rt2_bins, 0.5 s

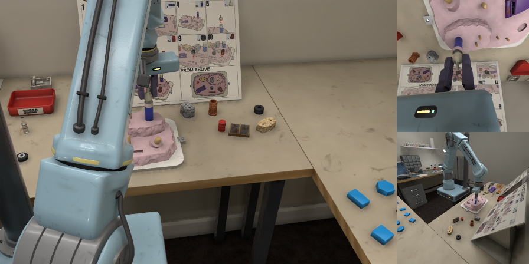R 178 476 126, 0 0 -100, -99 -17 0, 18. Camera 134 -321 631, 17 77 -61, 98 -18 4

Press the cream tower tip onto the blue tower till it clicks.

0 129 128 124 128 128 128 221
